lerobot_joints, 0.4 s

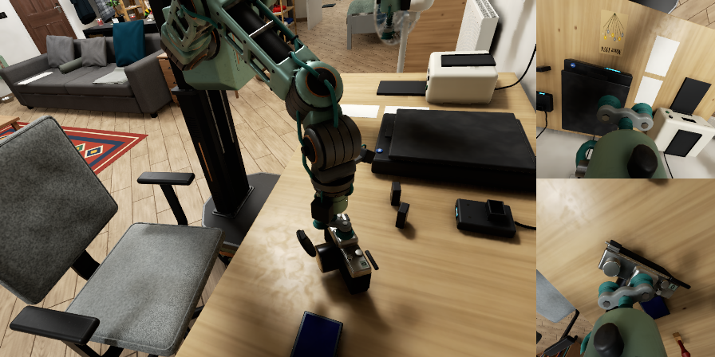R joints 125 35 -7 72 19 -45 57, 557 -577 108, 0 0 -100, 97 -24 0, 0. L joints 139 -14 33 72 27 -63 9, 582 -15 300, 0 0 -100, 0 100 0, 40. Torso joints 609. Camera 650 -949 537, -39 69 -61, 91 38 -15
{"right_j1.pos": 125.3, "right_j2.pos": 34.7, "right_j3.pos": -6.5, "right_j4.pos": 72.4, "right_j5.pos": 19.5, "right_j6.pos": -45.4, "right_j7.pos": 56.9, "right_grip.pos": 0, "left_j1.pos": 138.9, "left_j2.pos": -14.0, "left_j3.pos": 32.5, "left_j4.pos": 72.3, "left_j5.pos": 26.8, "left_j6.pos": -63.5, "left_j7.pos": 9.0, "left_grip.pos": 100, "t1.pos": 609.2}

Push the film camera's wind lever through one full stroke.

{"right_j1.pos": 110.2, "right_j2.pos": 28.5, "right_j3.pos": -2.3, "right_j4.pos": 48.5, "right_j5.pos": 15.5, "right_j6.pos": -59.6, "right_j7.pos": 55.1, "right_grip.pos": 0, "left_j1.pos": 139.0, "left_j2.pos": -13.8, "left_j3.pos": 32.6, "left_j4.pos": 72.5, "left_j5.pos": 26.8, "left_j6.pos": -63.3, "left_j7.pos": 9.0, "left_grip.pos": 100, "t1.pos": 609.4}
